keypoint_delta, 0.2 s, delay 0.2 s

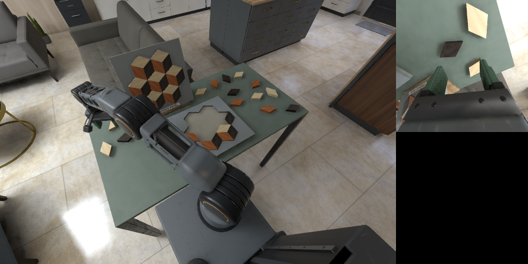R -430 618 483, 0 100 0, -99 0 -11, 68. Base. Camera 1600, 0 82 57, 100 0 0

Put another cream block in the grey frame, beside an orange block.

R500500501500500499500500499 B595500501
